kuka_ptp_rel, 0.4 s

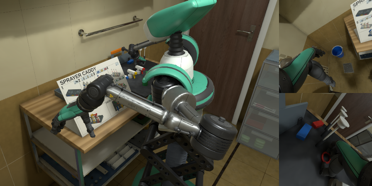R joints 102 78 -124 74 64 -77 120, 389 -668 4, -1 0 -100, -40 -92 0, 22, tips 16 21 106, 17 72 107, 6 44 66, -10 41 59, -21 40 53. L joints 90 131 -61 133 106 -67 6, 302 438 282, -1 0 -100, -100 0 1, 96, tips 15 12 123, 21 -106 124, 4 -106 125, -12 -107 122, -28 -104 102. Torso joints 241. Base. Camera -43 959 797, 21 -83 -52, -96 -27 4

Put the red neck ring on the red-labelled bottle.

R: PTP_REL {A1 1.41, A2 0.82, A3 0.95, A4 1.42, A5 -0.76, A6 -2.21, A7 -0.46}
R: GRIP(7.4)
R: SET_middle({middle_x 0.0, middle_y 1.0, middle_z -0.5})
R: SET_ring({ring_x -0.9, ring_y 1.6, ring_z -1.1})
L: PTP_REL {A1 0.03, A2 0.06, A3 -0.07, A4 -0.03, A5 0.03, A6 0.02, A7 -0.10}
